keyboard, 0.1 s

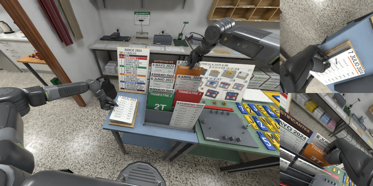R 310 296 513, -2 99 -14, 15 14 98, 0, tips 15 42 124, 23 54 125, 6 53 125, -10 40 60, -21 39 54. L -176 553 413, 82 57 -8, 57 -82 2, 0, tips 16 -38 124, 24 -52 126, 6 -53 125, -10 -43 56, -22 -42 51. Base. Head 8 45. Camera 602, 0 71 70, 100 0 0

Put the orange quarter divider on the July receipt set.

R> s1
